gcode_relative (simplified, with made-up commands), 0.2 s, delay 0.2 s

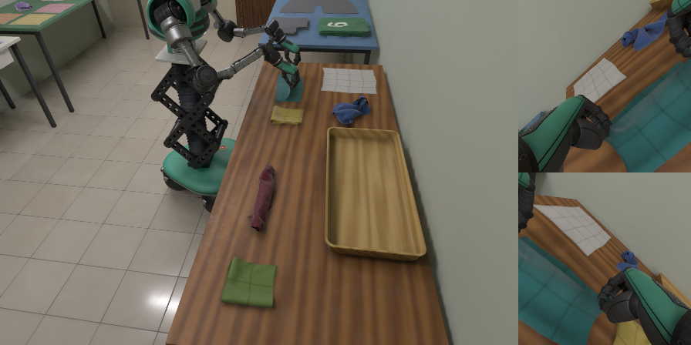R 533 -89 860, 6 0 -100, 99 11 6, 0, tips 15 46 121, 21 57 125, 4 55 124, -12 52 122, -27 54 109. L 527 135 858, 5 -1 -100, -99 11 -5, 0, tips 15 -48 121, 22 -56 125, 4 -54 124, -12 -51 122, -28 -53 109. Base. Camera 627 -1676 1680, -13 74 -66, 99 14 -3

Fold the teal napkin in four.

T1 G91 G1 X9.7 Y0.8 Z-12.3 A-0.1 B1.0 C0.0 S0.0
T2 G91 G1 X9.4 Y1.2 Z-11.8 A0.1 B1.0 C0.0 S0.0
